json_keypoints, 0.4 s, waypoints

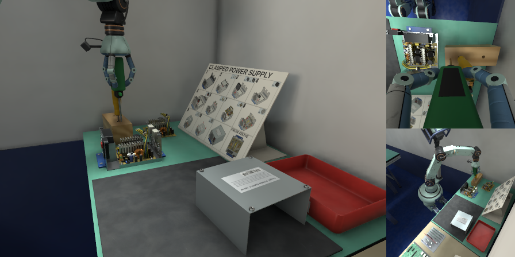R 361 352 209, -2 -1 -100, 44 90 -2, 40, tips 0 -29 145, 26 16 146, -22 13 145. Base. Camera 247 -522 330, 39 87 -31, 91 -41 1
{"arm": {"points": [363.0, 353.1, 328.9, 347.4, 324.7, 209.5, 373.8, 378.7, 208.3], "thumb": [0.0, -28.5, 145.4], "index": [25.8, 15.6, 145.9], "middle": [-22.1, 12.9, 144.9]}, "base": [0.0, 0.0, 0.000]}

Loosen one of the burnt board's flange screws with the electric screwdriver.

{"arm": {"points": [363.7, 342.1, 331.8, 351.3, 320.9, 212.2, 371.3, 361.9, 211.5], "thumb": [1.0, 1.1, 130.8], "index": [-9.8, -6.6, 122.6], "middle": [10.8, -6.3, 122.9]}, "base": [0.0, 0.2, 0.000]}
